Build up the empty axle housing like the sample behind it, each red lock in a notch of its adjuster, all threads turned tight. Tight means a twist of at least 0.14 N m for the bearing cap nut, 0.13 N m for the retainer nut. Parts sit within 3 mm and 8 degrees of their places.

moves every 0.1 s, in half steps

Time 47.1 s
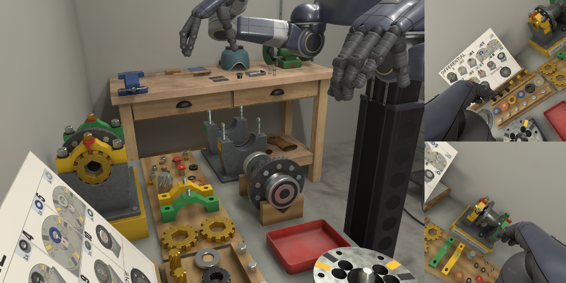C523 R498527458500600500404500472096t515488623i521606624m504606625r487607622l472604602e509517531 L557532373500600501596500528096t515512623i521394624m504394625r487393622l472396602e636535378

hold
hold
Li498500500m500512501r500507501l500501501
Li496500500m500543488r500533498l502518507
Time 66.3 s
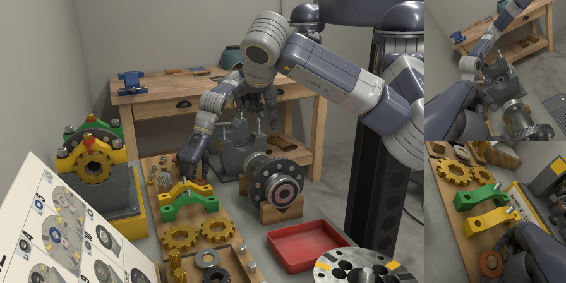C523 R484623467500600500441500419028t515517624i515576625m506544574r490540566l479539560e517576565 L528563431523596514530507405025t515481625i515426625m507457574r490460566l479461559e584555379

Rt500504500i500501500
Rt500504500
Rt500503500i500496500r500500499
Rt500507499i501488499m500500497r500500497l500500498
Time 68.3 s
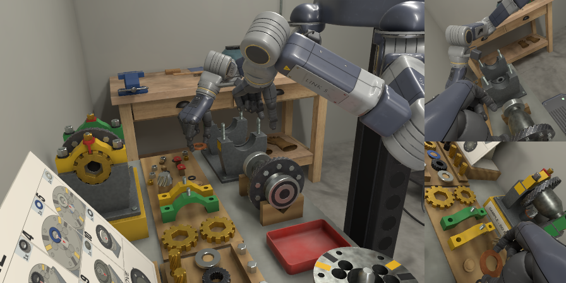C523 R487592472500600499432499426024t515520624i514573626m506545563r490542556l478542551e512563567 L528563431523596514530507405025t515481625i515426625m507457574r490460566l479461559e584555379

R534414549501512498500e492460522
R542426559501512498500e500470528
R549444569500512500500e510480542
R554466579500512500500e519494549 L503500503
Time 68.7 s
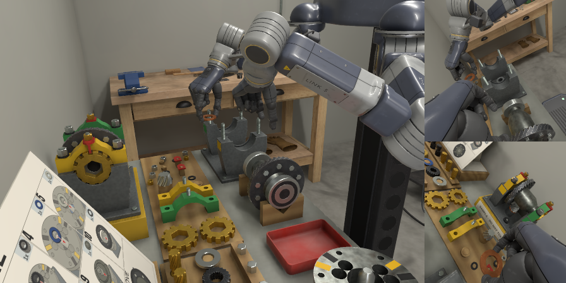C523 R496576484499600499426499433024t515520624i514573626m506545563r490542556l478542551e512556575 L528563431523596514530507405025t515481625i515426625m507457574r490460566l479461559e584555379

R556496583501514498500e528512560
R556526580501514498500e540526564
R549554572501512498500e554544563
R542574559501512498500
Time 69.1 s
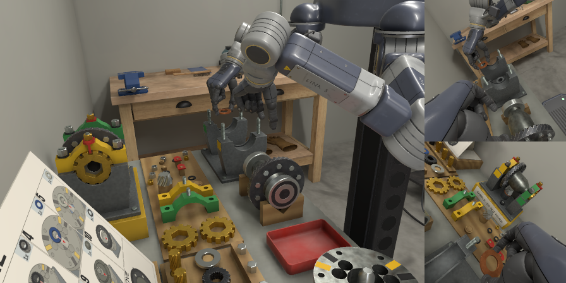C523 R506578499499600499420499440024t515520624i514573626m506545563r490542556l478542551e521562588 L528563431523596514530507405025t515481625i515426625m507457574r490460566l479461559e584555379

R532588542501512498500
R523594532501512498500
R515592520500512500500e564548530
R511586512500510500500e553534521
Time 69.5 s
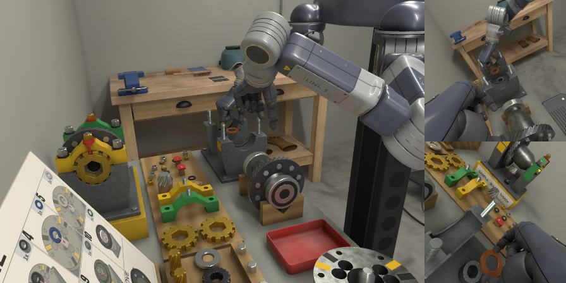C523 R512598508500600500415500448024t515520624i514573626m506545563r490542556l478542551e536575597 L528563431523596514530507405025t515481625i515426625m507457574r490460566l479461559e584555379

R508566506500508500500
R503544503
R502522501502502501500
hold
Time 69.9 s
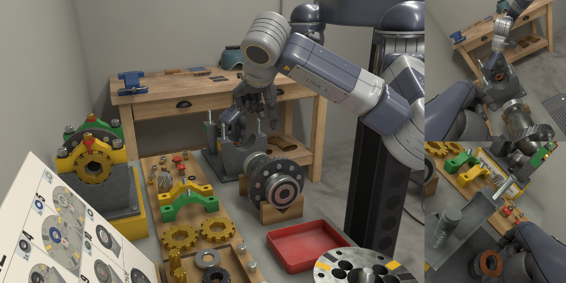C523 R513611509500600500412500452024t515520624i514573626m506545563r490542556l478542551e542579598 L528563431523596514530507405025t515481625i515426625m507457574r490460566l479461559e584555379

R502500501500500500500
hold
hold
R501504498
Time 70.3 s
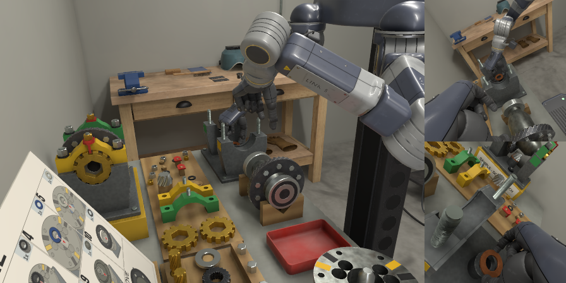C523 R513611509500600500412500452024t515520624i514573626m506545563r490542556l478542551e543579598 L528563431523596514530507405025t515481625i515426625m507457574r490460566l479461559e584555379

R503510497
R503516497
R503520500
hold
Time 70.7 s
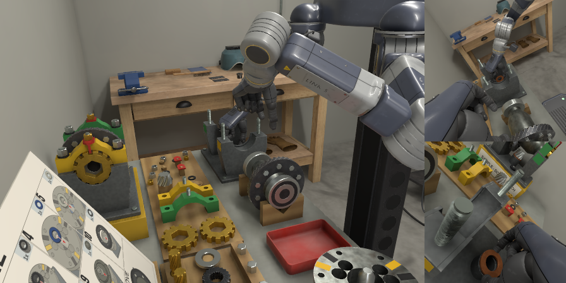C523 R513614508500600500412500452024t515520624i514573626m506545563r490542556l478542551e544580598 L528564431523596514530507405025t515481625i515426625m507457574r490460566l479461559e584555379

R502504501
R502500501
hold
Rt500511499i502488498
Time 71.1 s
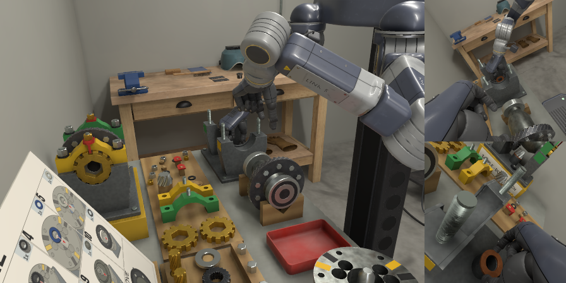C523 R513615508500600500412500452024t515520624i514573626m506545563r490542556l478542551e544580598 L528563431523596514530507405025t515481625i515426625m507457574r490460566l479461559e584555379

Rt500504500i501496500
Rt500499500i500501500
Rt500498500i499502500
Rt500497500i499503500
Rt500496500i500504500
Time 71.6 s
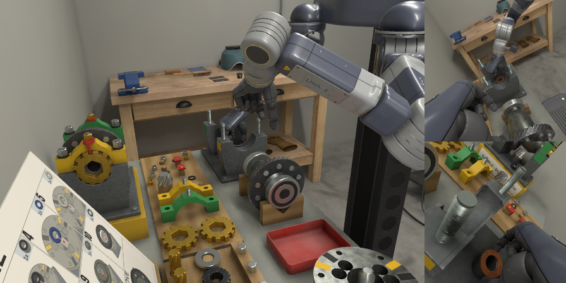C523 R513615508500600500412500452029t515517625i514577626m506545563r490542556l478542551e544580598 L528563431523596514530507405025t515481625i515426625m507457574r490460566l479461559e584555379

Rt500495500i500506500m500499505r500500503l501498502
Ri501504500m500498507r500499504l500499503
Rm500499507r500498507l501498505
Rm500500506r500500504l500499503
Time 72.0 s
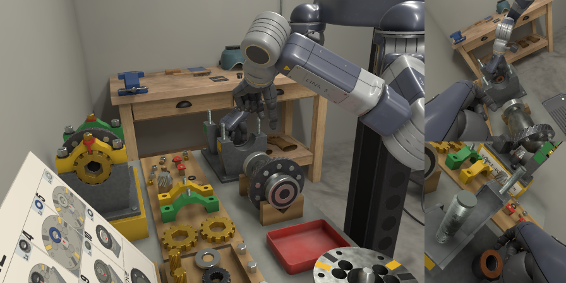C523 R513615508500600500412500452034t515513625i515582626m506543570r490541562l478540555e544580598 L528563431523596514530507405025t515481625i515426625m507457574r490460566l479461559e584555379

Rr500500504l501498503
Rm500501503r500500502l501499503
Rr500500502
Rm500500501r500500502
Rl500500501
Rr500499501 Li500500501
Lt500503501i500495502m499500504
